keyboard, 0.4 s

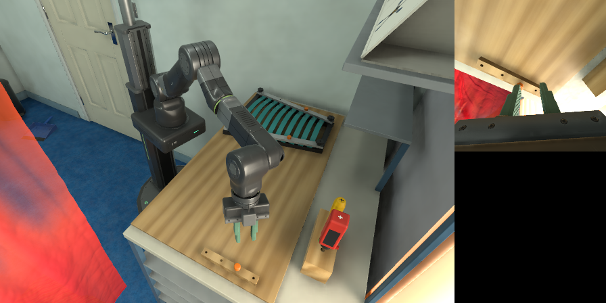R 55 635 367, 4 97 -24, 99 0 15, 31. Base. Camera 745, 1 67 74, 100 -1 0

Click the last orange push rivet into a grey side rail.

> a20 r2 s45 i1 e4
